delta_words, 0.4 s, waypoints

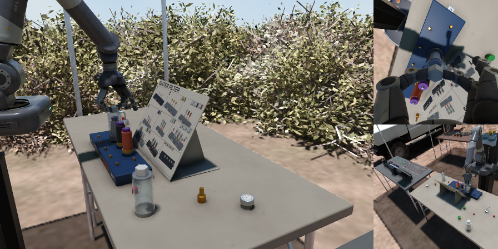R -322 335 1246, 0 100 0, 61 0 79, 25, tips 0 -26 157, 30 94 176, 0 22 159, -30 94 176. Base. Camera 518, -1 31 95, 100 2 0

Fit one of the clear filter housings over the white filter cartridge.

R left 2 down 1 cw 47 close 15t500517492i500500500m500472482r500500500 B500500500
